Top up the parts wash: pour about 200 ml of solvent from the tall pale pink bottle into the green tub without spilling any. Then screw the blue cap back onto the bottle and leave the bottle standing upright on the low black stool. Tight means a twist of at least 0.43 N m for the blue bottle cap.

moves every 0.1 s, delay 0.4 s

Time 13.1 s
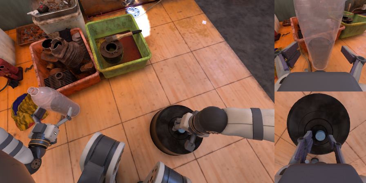C569 R548641263500600499591500458050e598541246 L407644288501534594600500500120e391568267

hold
L500500500
R500500500500500500460 L500500500500500500460
R500500500500500500460 L500500500500500500460
R500500500500500500460 L500500500500500500460
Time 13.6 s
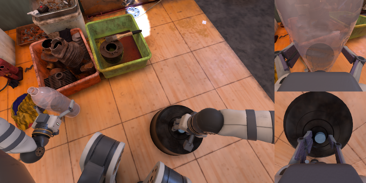C569 R549644263500600500591500458050e597543246 L407644295500534594600500500120e391566271

hold
R500500500500500500460 L500500500500500500460
R500500500500500500469 L500500500500500500474
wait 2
R500496500 L501498500
R500490500 L501493500
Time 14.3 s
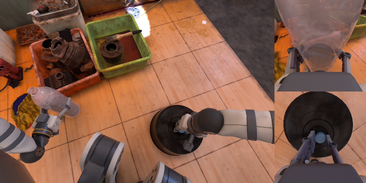C569 R549644263500600500591500458031e597543246 L407644295500534594600500500083e391566271

R500480500 L500484500
R500469500 L499475500
R500467500 L499472500
R500474500e506485497 L500477501
R500484500 L500486500
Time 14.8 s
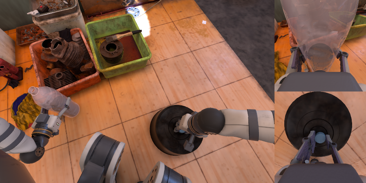C569 R549642263500600500591500458031e598542245 L408643295500535594600500500074e391565271

R500493500
hold
L500499500
hold
L501498500
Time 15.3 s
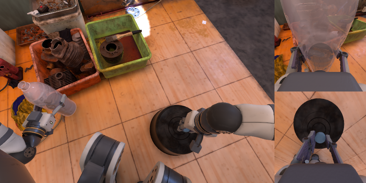C569 R549630263500600500591500458031e601534244 L407634295500535594600500500074e386558274

R501499499 L506495502500501498500
R503498499500499500500 L514491505499502496500
R506495497500497500500 L527485511498503494500
R509493496500495500500 L539481516498504491500
R512489494500494500500 L548479519498505489500
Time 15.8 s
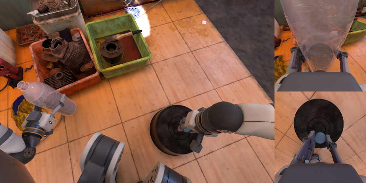C569 R549629263500600500591500458031e601533244 L407633295500534594600500500074e386558274

R515486494500492500500 L552480520498506488500e499491508
R515482493500491500500 L553482521497506487500
R516479493499490500500 L554485522497507487500
R515477494499490499500 L555487523497507487500
R515477495499489499500 L555489524497506487500
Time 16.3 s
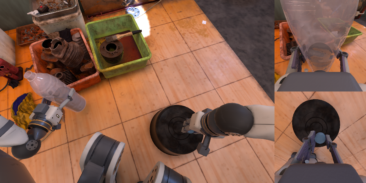C569 R551627262500600500592500462031e604530241 L419627300508537592599490496074e386553278

R513476496500489499500 L555491524497506487500
R512475496500490500500 L555492524497506487500
R510474496499490500500 L556494524497506487500
R509474498499490500500e505484482 L555495524496506487500e520513512
R507473499500490499500e505489481 L555497525496506487500e521514511
